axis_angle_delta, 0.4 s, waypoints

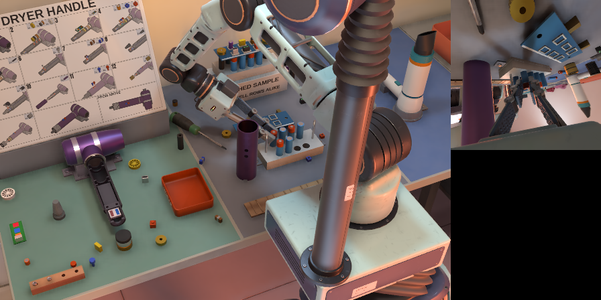R 425 -5 65, -53 -64 -56, 77 -64 0, 16. Base. Camera -633 562 1125, 67 -29 -68, -39 -92 0

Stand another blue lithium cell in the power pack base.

position: 0.0 0.0 -0.1; rotation: 0.87 -0.50 0.03 0.1; gripper: 3.1
base: 0.0 0.0 0.0
